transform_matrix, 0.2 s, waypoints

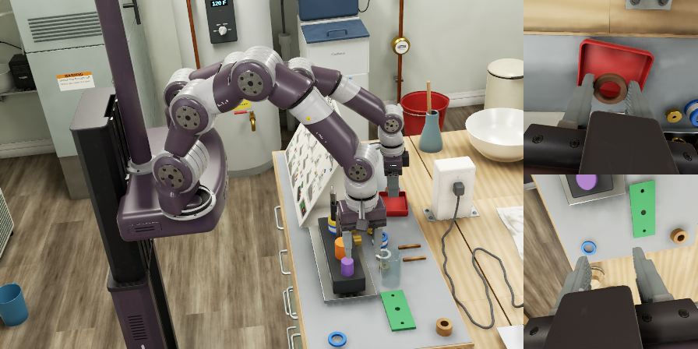R 440 -338 219, 1 1 -100, 100 -1 1, 53. L 614 80 77, 4 0 -100, -17 -99 0, 41. Base. Camera 221 -1419 1131, 1 84 -54, 99 -7 -9
right matrix: 0.008 1.000 0.008 0.440 1.000 -0.008 0.008 -0.338 0.009 0.008 -1.000 0.219; gripper: 0.053
left matrix: 0.985 -0.168 0.041 0.614 -0.168 -0.986 -0.005 0.080 0.041 -0.002 -0.999 0.077; gripper: 0.041
base: 0.000 0.000 0.000

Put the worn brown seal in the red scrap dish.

right matrix: 0.010 1.000 0.005 0.440 1.000 -0.010 0.004 -0.338 0.004 0.005 -1.000 0.219
left matrix: 0.985 -0.167 0.041 0.614 -0.167 -0.986 -0.005 0.078 0.041 -0.002 -0.999 0.052; gripper: 0.036
base: 0.000 0.001 0.001
